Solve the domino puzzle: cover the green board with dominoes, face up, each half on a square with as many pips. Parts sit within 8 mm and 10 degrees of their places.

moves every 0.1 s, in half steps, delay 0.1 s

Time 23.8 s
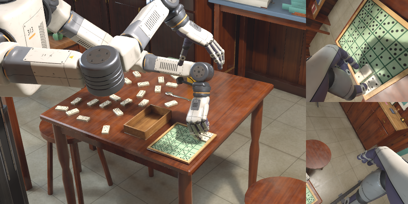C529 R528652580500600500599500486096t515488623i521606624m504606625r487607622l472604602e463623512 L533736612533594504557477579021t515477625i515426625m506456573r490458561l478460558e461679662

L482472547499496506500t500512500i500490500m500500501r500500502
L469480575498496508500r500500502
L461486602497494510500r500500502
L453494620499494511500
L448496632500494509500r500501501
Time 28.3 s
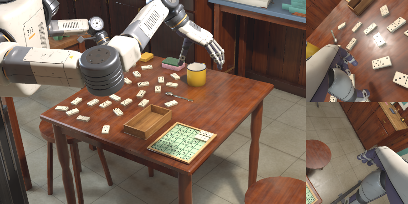C529 R528652580500600500599500486096t515488623i521606624m504606625r487607622l472604602e463623512 L443730729502600499423502564038t515490625i515417625m506457574r490460566l478461559e358667712

L438506479500436500500e425538389
L438512479500440500500e440538383
L441516478500448500500e453532388
L451522481500460500500e466520410
L466524487500472500500e479510440
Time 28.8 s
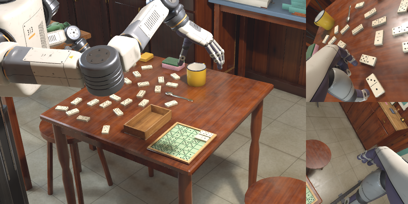C529 R528652580500600500599500486096t515488623i521606624m504606625r487607622l472604602e463623512 L426733723502600500401502515038t515490625i515417625m506457574r490460566l478461559e339679679

L481520494499484502500e491506467
hold
hold
hold
L500502500
L502516501
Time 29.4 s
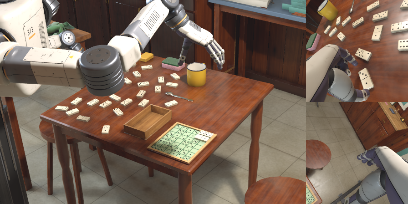C529 R528652580500600500599500486096t515488623i521606624m504606625r487607622l472604602e463623512 L424735722502600500400502508038t515490625i515417625m506457574r490460566l478461559e338680675

L502530501501500498500
L502532501
L500524500t500496500i500506500
L500514500
L500508500t500496500
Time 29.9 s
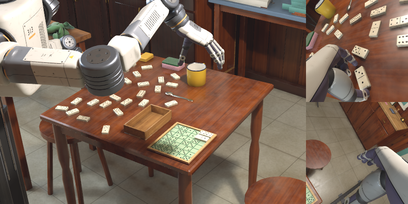C529 R528652580500600500599500486096t515488623i521606624m504606625r487607622l472604602e463623512 L424741723502600500400502508037t515489625i515418625m506457574r490460566l478461559e340682674

Lt500496500i500504500
hold
hold
Lt500499500
Lt500494499i501505499m500500499r500500499
L500496500t500489499i501510499m500500497r500500497l501500497
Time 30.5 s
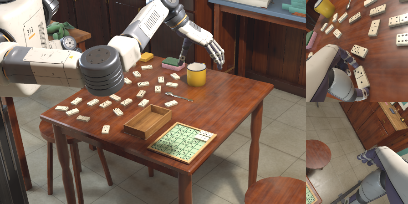C529 R528652580500600500599500486096t515488623i521606624m504606625r487607622l472604602e463623512 L424742723502600500400502508032t515487625i515424625m506457574r490460566l478461559e340682674

L500480500t500487499i501511499
L507462492500502500500t501487499i501511499m500500497r500500497
L521450480499508497500i501512498m500500497r500500497l501500498
L545452457500512496500m500500497l500500498
L568462433500512496500m500500497r500500497l500500498
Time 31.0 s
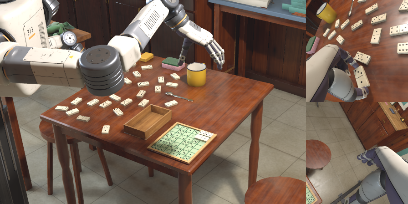C529 R528652580500600500599500486096t515488623i521606624m504606625r487607622l472604602e463623512 L427734720503600500401503511029t515485625i515425625m506456569r490460562l479461556e339680675

L587476416499512497500m500500497r500500497l500500498
L591490412498514496500
L592498410498514496500m500500497r500499497l500499498e543526526
L592500410498512496500e549528528
L592500410499512497500e560538516
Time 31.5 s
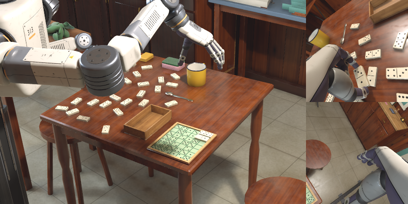C529 R528652580500600500599500486096t515488623i521606624m504606625r487607622l472604602e463623512 L448730699506600499403506522029t515485625i515425625m506456565r490459558l479460552e346685678

L593498408498512495500m500499498r499499499l500499499e572548502
L592496410498514495500e578550496
L593494408498514496500e587550492
L592490410499512497500t500488498r500499499l500499499
L590484411499512497500
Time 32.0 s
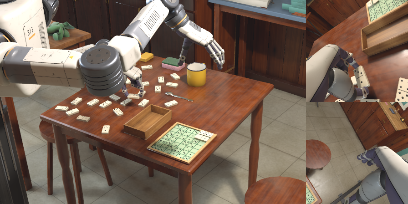C529 R528652580500600500599500486096t515488623i521606624m504606625r487607622l472604602e463623512 L472729676508600497406509533030t515485625i515425625m506455563r490458557l478459551e364697680

L590486411498512495500
L591492412498512495500
L592498410498514496500e602526466
L592498410498514496500e603522460
L592500410498512496500
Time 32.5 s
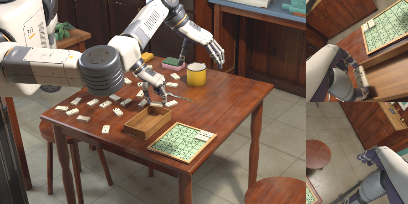C529 R528652580500600500599500486096t515488623i521606624m504606625r487607622l472604602e463623512 L495727654511599495410512543030t515485624i515425625m506455563r490458556l478458551e389705675

L591506409498512496500
L589512412498512496500e594494484
L587518416498512496500e588488488
L575520428498512495500e575488481
L561520441498514496500e560490472
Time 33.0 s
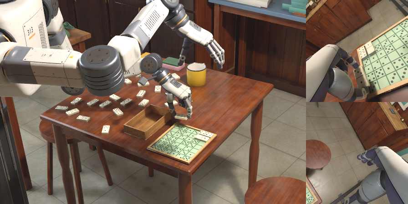C529 R528652580500600500599500486096t515488623i521606624m504606625r487607622l472604602e463623512 L518730632512599492416515552030t515485624i515425625m506455563r490458556l478458551e414706668

L540520458498510496500e539492483
L520520481e518496501
L504518498e503498511
hold
hold
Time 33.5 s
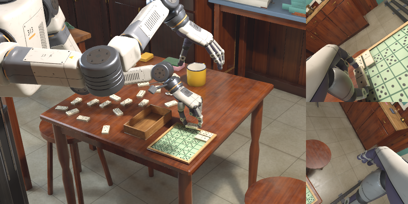C529 R528652580500600500599500486096t515488623i521606624m504606625r487607622l472604602e463623512 L525735625514599490419517556030t515485624i515425625m506455563r490458556l478458551e422704666

hold
hold
L498510499
L498518499501500498500
L498520499
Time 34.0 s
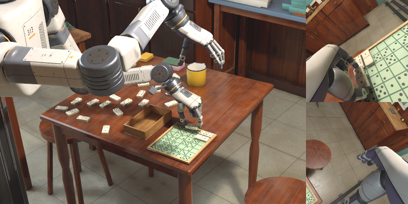C529 R528652580500600500599500486096t515488623i521606624m504606625r487607622l472604602e463623512 L525736625514599490419517556030t515485624i515425625m506455563r490458556l478458551e422704666

L500514500
L502508501
L502502504t501491499i501509499
L504500505t500497500i500503500
Lt500501500i500499500
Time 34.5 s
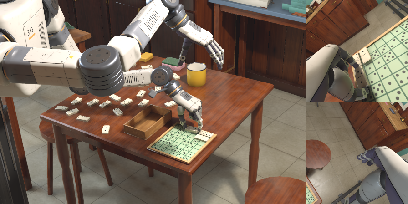C529 R528652580500600500599500486096t515488623i521606624m504606625r487607622l472604602e463623512 L525738625515598491419517556030t515485624i515425625m506455563r490458556l478458551e422704666

L501500503t500503500i500497500
Lt499505500i500496500
Lt500504500
Lt500504500
hold
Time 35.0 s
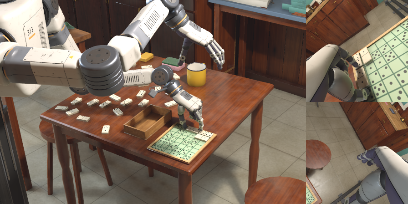C529 R528652580500600500599500486096t515488623i521606624m504606625r487607622l472604602e463623512 L525738626515598491419517556036t515489624i515420626m506455563r490458556l478458551e422704666

Lt500503500
L503498499
L504496498t499503500
L507496495t499501500i500498500m500500501r500500501l500500501
L507498492t500498500m500501506r500500503l500502504
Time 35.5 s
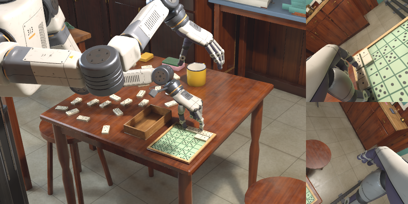C529 R528652580500600500599500486096t515488623i521606624m504606625r487607622l472604602e463623512 L526738626515599491419517556039t515492624i515420626m506455563r490458556l478458551e422704666

Lt500497500m500502507r500501504l501503504
L501500498t500498500i500498500m500501507r500502507l501501503
L499498502m500500506r500501504l501502503
L495498504r500500504l501502503
L495488504r500500502l501501503
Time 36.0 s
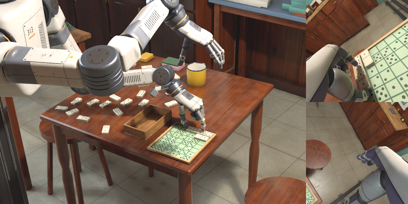C529 R528652580500600500599500486096t515488623i521606624m504606625r487607622l472604602e463623512 L527737625515598491419517556038t515490624i515417626m506457572r490459563l479461556e423704665

L496478502r500500502
L493470512502500501500m500500501r500500502
L486472529504502500500l500500501
L470476557505504498500
L459478580505506498500l500500501
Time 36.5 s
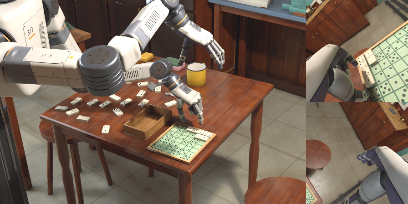C529 R528652580500600500599500486096t515488623i521606624m504606625r487607622l472604602e463623512 L524732629515599493420516557038t515490624i515417626m506457574r490459566l479462559e422703668

L448480599506506501500l500499501e451490571
L444482611506506501500
L440494613506504501500
L440508613505504498500
L440514613505506498500
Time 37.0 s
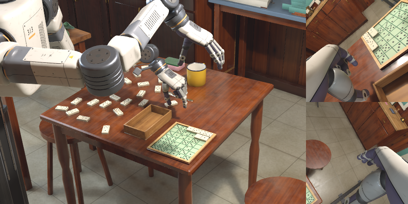C529 R528652580500600500599500486096t515488623i521606624m504606625r487607622l472604602e463623512 L509729658515599498423513562038t515490624i515417626m506457574r490459566l479461560e406699690

L441512616507506499500e432468563
L440506618506504501500e435466553
L438502617506504501500e436464549
L438500617505506498500e439462543
L440502618505506498500
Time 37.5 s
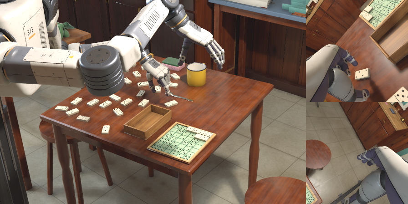C529 R528652580500600500599500486096t515488623i521606624m504606625r487607622l472604602e463623512 L495730684516599502425511566038t515490624i515417626m506457574r490459566l479461560e392692701

L440502618507504499500
L440502618506504501500
L438500617507504499500
L438500617507506499500
L438500617507506499500
